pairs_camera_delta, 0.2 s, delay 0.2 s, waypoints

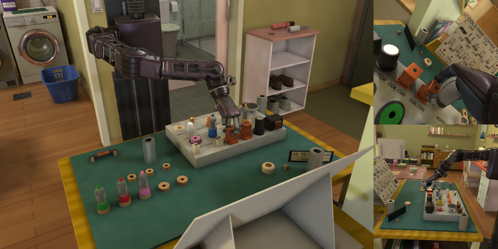R 152 15 1059, 4 87 50, 46 42 -78, 24, tips 13 22 104, 19 59 105, 5 58 105, -8 36 48, -18 35 44. Base. Camera 640, -4 -87 -49

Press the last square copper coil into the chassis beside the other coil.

position x=+0 y=+8 z=+4 rotation rx=-0.7 ry=+0.4 rz=+0.4 grip=-15 thumb thumb_x=+7 thumb_y=+43 thumb_z=-26 index index_x=-2 index_y=-24 index_z=-9 middle middle_x=-1 middle_y=-22 middle_z=-11 ring ring_x=+0 ring_y=+0 ring_z=-1 little little_x=+0 little_y=+0 little_z=-1 | base forward=+0 left=+0 turn_left=+0.0
